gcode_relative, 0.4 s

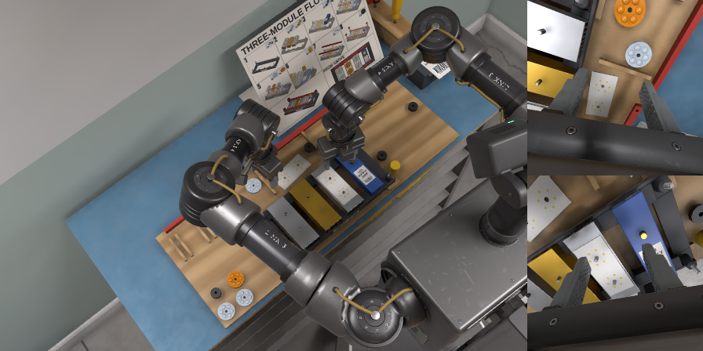R 475 -2 112, 0 0 -100, -23 -97 0, 63. L 558 182 114, 0 0 -100, 98 19 0, 63. Base. Camera -57 468 1499, 40 -18 -90, -57 -82 -9

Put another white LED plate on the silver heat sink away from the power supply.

T1 G91 G1 X67.6 Y-65.9 Z-5.9 A0.2 B0.0 C-38.5 S62.9
T2 G91 G1 X4.9 Y-69.5 Z-31.6
